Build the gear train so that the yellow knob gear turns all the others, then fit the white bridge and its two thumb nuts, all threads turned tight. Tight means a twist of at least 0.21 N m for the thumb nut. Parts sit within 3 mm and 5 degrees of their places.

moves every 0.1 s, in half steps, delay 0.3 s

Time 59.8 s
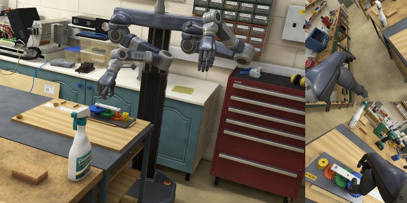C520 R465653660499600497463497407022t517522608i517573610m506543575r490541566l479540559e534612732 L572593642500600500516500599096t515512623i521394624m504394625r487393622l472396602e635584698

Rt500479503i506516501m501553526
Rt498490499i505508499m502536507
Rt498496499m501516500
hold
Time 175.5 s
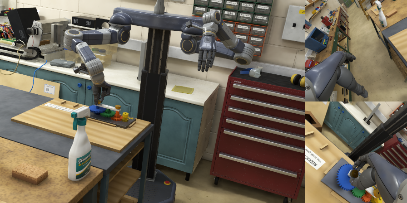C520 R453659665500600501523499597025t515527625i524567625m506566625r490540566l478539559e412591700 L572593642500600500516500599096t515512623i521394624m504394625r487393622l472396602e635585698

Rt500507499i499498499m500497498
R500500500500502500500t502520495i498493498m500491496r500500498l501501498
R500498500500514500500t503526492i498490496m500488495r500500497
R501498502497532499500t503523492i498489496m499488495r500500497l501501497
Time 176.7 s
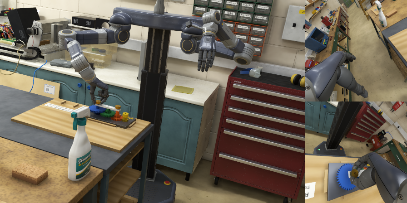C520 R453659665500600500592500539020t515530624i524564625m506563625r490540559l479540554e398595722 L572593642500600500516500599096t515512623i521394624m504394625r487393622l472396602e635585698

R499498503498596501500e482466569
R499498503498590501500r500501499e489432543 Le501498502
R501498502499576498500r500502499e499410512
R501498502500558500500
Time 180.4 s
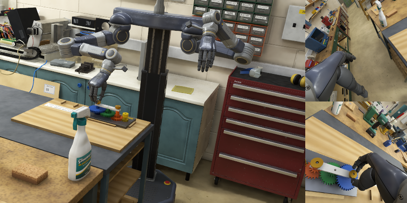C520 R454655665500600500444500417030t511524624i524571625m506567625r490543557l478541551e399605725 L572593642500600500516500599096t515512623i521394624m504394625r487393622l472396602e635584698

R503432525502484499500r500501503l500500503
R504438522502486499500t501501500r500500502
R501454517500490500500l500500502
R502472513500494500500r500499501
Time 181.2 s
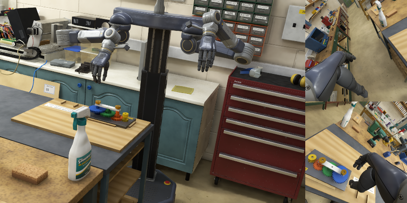C520 R455631672500600500461500408040t515519624i523574625m506574625r490540565l478539559e395595730 L572593642500600500516500599096t515512623i521394624m504394625r487393622l472396602e635584698

hold
hold
hold
hold
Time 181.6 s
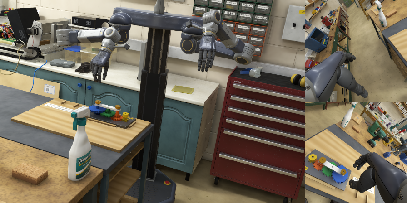C520 R455631672500600500461500408040t515519624i523574625m506574625r490540566l478539559e395595730 L572593642500600500516500599096t515512623i521394624m504394625r487393622l472396602e635584698

hold
hold
hold
hold
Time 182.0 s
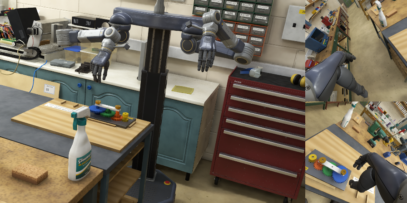C520 R455631672500600500461500408040t515519624i523574625m506574625r490540566l478539559e395595730 L572593642500600500516500599096t515512623i521394624m504394625r487393622l472396602e635584698

hold
hold
hold
hold
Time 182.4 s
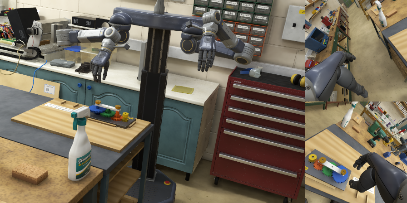C520 R455631672500600500461500408040t515519624i523574625m506574625r490540566l478539559e395595730 L572593642500600500516500599096t515512623i521394624m504394625r487393622l472396602e635584698

done
